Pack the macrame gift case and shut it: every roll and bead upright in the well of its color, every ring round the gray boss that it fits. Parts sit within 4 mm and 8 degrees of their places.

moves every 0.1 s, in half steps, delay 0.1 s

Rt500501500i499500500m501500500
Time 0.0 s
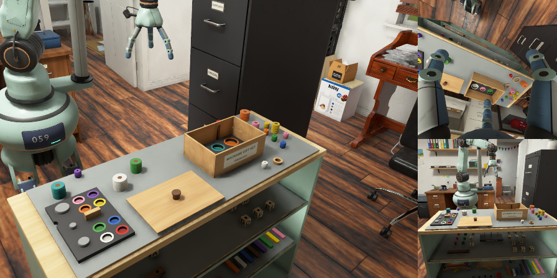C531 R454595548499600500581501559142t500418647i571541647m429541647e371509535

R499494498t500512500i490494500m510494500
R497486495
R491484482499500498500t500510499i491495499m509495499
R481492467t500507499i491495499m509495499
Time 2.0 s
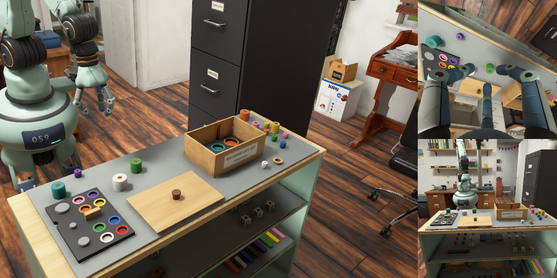C531 R422628488513599495580493559042t500468646i524514645m476514645e360507527

R496520493497500499500
hold
hold
hold
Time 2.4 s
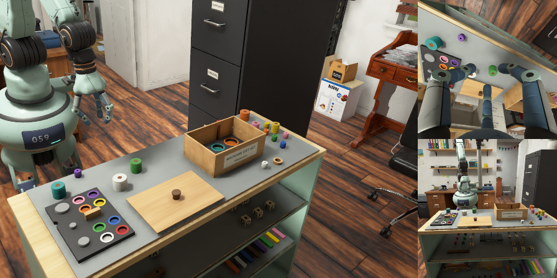C531 R421630487513599494580493560048t500468647i528516647m472516647e361508526

hold
B500501500
B500504500
B501507500
B501511500
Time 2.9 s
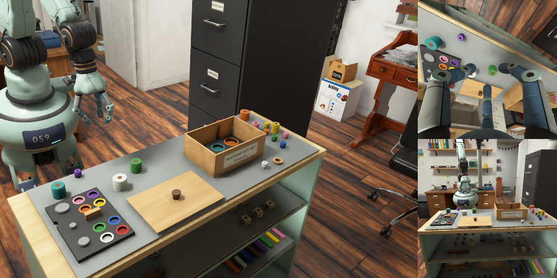C531 R422630488513599494580493560048t500468647i528516647m472516647e362508527

B501515500
R501502502 B501519500
B502522500
B502525500
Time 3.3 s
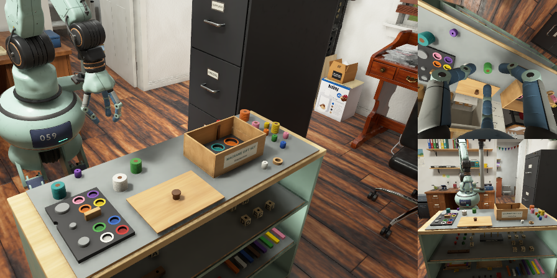C531 R428630491513599494580493559048t500468647i528516647m472516647e367508530

B502527500
B502530500
B502532500
B503535500
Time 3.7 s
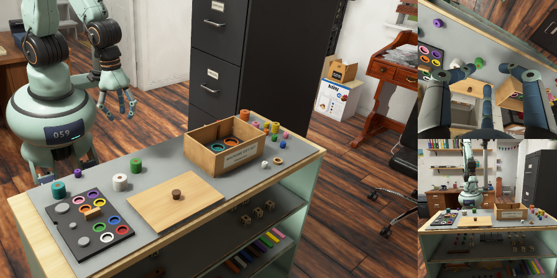C531 R440630499513599494580493559048t500468647i528516647m472516647e380508538

B503536500
B503537500
B503538500
B503538500
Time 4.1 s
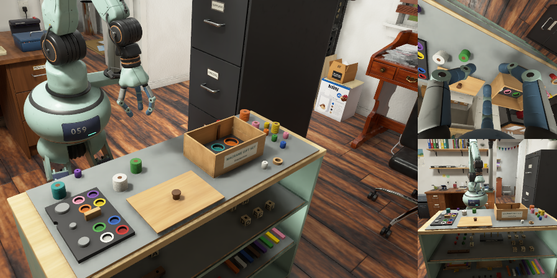C531 R454630507513599494580493560048t500468647i528516647m472516647e394508546

B503539500
B503539500
B502538500
B502537500
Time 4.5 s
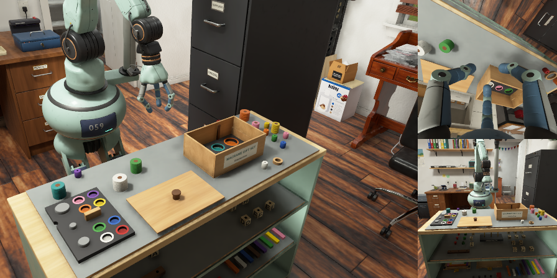C531 R468631516513599494580493559048t500468647i528516647m472516647e408508555

B503535500
B503534500
B502532500
B502530501
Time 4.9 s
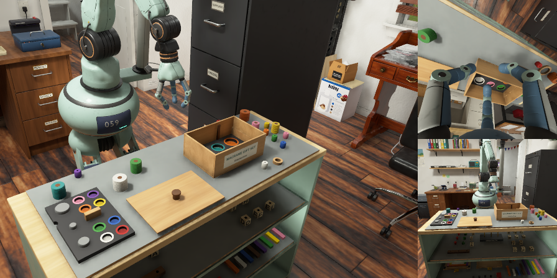C531 R481631524513599494580493560048t500468647i528516647m472516647e421508563

B502527501
B502524500
B502521499
B501518500
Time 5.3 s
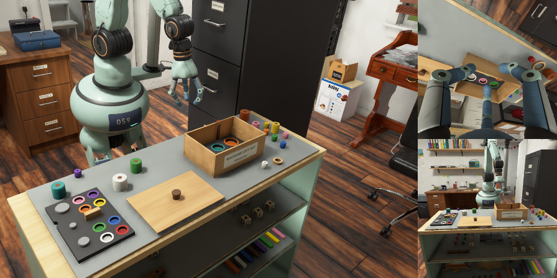C531 R490630530513599494580493560048t500468647i528516647m472516647e430508569

B501515500
B501511500
B501507500
B500504500
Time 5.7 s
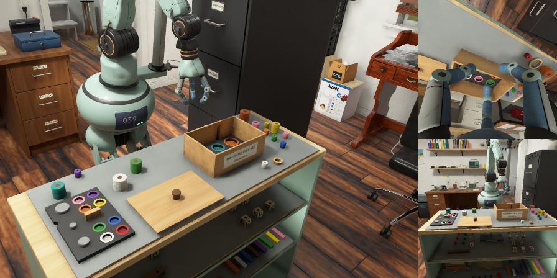C531 R494631533513599494580493560048t500468647i528516647m472516647e434508572

hold
hold
hold
hold
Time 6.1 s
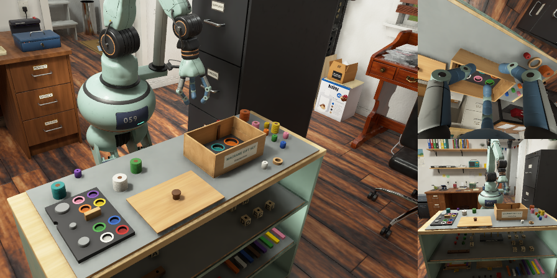C531 R494630533513599494580493560048t500468647i528516647m472516647e434508572

hold
hold
R502490503t500497500i503502500m497502500
R508480509503502501500
R523482521504504502500t500497500
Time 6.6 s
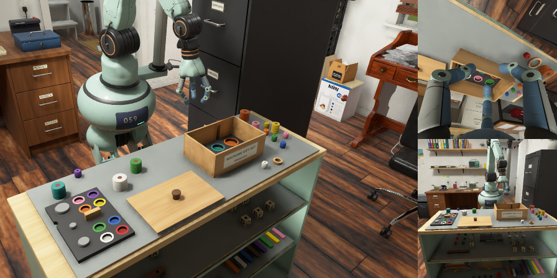C531 R495629533513599494580493559051t500466647i529517647m471517647e433507573

R540492532504504502500
R555508548507506503500
R566520557509506503500
R572528563512508504500
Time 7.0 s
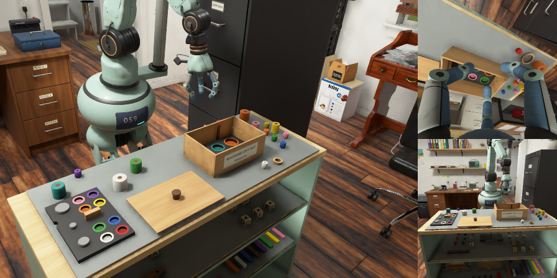C531 R504629542510599498583493556055t500464647i531518647m469518647e440509571

R573532565512510504500
R570532564512510504500
R570532564514510503500
R573532565516510502500
